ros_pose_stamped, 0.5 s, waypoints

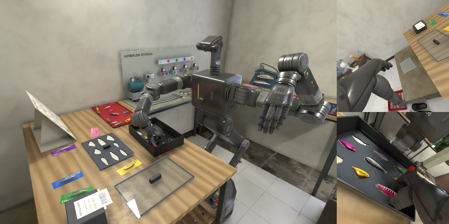R 495 -17 28, 7 0 -100, -100 7 -7, 10, tips 15 29 124, 15 63 126, 7 45 63, -10 43 56, -22 41 51. L 351 491 330, 0 0 -100, -98 -17 0, 96, tips 15 12 123, 21 -106 124, 4 -106 125, -13 -107 122, -28 -104 102. Base. Camera 986 715 625, -58 -71 -41, -78 63 0
right_pose: {position: {x: 0.4948, y: -0.0173, z: 0.0277}, orientation: {x: -0.683, y: 0.729, z: -0.025, w: 0.024}}
right_gripper: {position: 0.0097}
right_thumb: {thumb_x: 0.0148, thumb_y: 0.0290, thumb_z: 0.1242}
right_index: {index_x: 0.0153, index_y: 0.0626, index_z: 0.1257}
right_middle: {middle_x: 0.0066, middle_y: 0.0447, middle_z: 0.0627}
right_ring: {ring_x: -0.0101, ring_y: 0.0430, ring_z: 0.0557}
right_little: {little_x: -0.0217, little_y: 0.0413, little_z: 0.0510}
left_pose: {position: {x: 0.3512, y: 0.4913, z: 0.3296}, orientation: {x: 0.766, y: -0.643, z: 0.001, w: 0.000}}
left_gripper: {position: 0.0960}
left_thumb: {thumb_x: 0.0151, thumb_y: 0.0120, thumb_z: 0.1231}
left_index: {index_x: 0.0211, index_y: -0.1057, index_z: 0.1242}
left_middle: {middle_x: 0.0040, middle_y: -0.1062, middle_z: 0.1253}
left_ring: {ring_x: -0.0125, ring_y: -0.1069, ring_z: 0.1216}
left_little: {little_x: -0.0281, little_y: -0.1044, little_z: 0.1022}
base: {forward: 0.0000, left: 0.0000, turn_left: 0.000}

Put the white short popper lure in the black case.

right_pose: {position: {x: 0.4922, y: -0.0167, z: 0.0286}, orientation: {x: -0.683, y: 0.729, z: -0.025, w: 0.024}}
right_gripper: {position: 0.0132}
right_thumb: {thumb_x: 0.0148, thumb_y: 0.0264, thumb_z: 0.1242}
right_index: {index_x: 0.0148, index_y: 0.0662, index_z: 0.1257}
right_middle: {middle_x: 0.0066, middle_y: 0.0434, middle_z: 0.0693}
right_ring: {ring_x: -0.0100, ring_y: 0.0411, ring_z: 0.0617}
right_little: {little_x: -0.0212, little_y: 0.0398, little_z: 0.0558}
left_pose: {position: {x: 0.3513, y: 0.4915, z: 0.3295}, orientation: {x: 0.766, y: -0.643, z: 0.001, w: 0.000}}
base: {forward: 0.0000, left: -0.0001, turn_left: 0.000}
